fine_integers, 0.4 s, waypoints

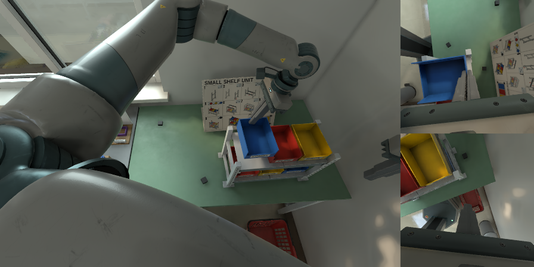R 505 -362 347, 0 1 -100, 1 -100 -1, 0. L 556 26 334, -14 22 -97, 85 53 0, 2. Base. Head 27 58. Camera 118 28 865, 47 24 -85, 45 -89 0
50479,-36230,34745,-31348,-79,31,0,55617,2648,33416,-14102,-25396,-1879,235,0,0,0,4672,10128

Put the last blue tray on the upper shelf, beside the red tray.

50478,-36234,34745,-31350,-80,29,0,55628,2564,30959,-14207,-25324,-1898,35,3,-9,-4,4665,10126
